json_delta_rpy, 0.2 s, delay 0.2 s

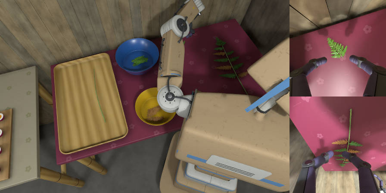R 413 -83 131, 37 21 -91, -48 87 0, 20, tips 0 -19 146, 0 18 147. L 593 350 61, 20 8 -98, 35 -94 0, 53, tips 0 37 138, 0 -33 135. Base. Camera -303 225 949, 44 20 -88, 32 -94 -6

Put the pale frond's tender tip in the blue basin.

{"left": {"position": {"x": 0.1, "y": 0.6, "z": -15.1}, "grip": 0.44}}
